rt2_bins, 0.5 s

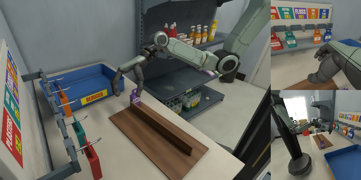R 487 470 199, -26 49 -83, 85 53 5, 65, tips 20 14 149, 28 99 150, 5 98 150, -16 99 146. Camera 178 892 552, 45 -70 -54, -84 -54 -1

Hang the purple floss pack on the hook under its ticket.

0 164 63 118 126 132 201 110 128 128 128 128 128 128 128 128 128 128 128 128
